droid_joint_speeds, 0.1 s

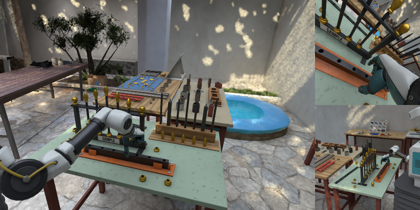R joints 21 35 89 40 -70 -10, 538 -433 83, 1 -3 -100, 99 16 0, 50, tips 15 4 125, 15 94 126, 6 43 74, -10 40 66, -22 39 60. Torso joints 317. Base. Camera -29 -842 585, 83 42 -38, 46 -88 4

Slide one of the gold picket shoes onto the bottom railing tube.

[0.07, 0.22, -0.30, -0.29, 0.20, 0.23, 0.63, 0.000, 0.040, 0.003, 0.001, -0.036, 0.002, 0.000, 0.000, 0.000, 0.000, 0.000, 0.000, 0.000, 0.000, 0.000, 0.000, 0.000, 0.000, 0.00]
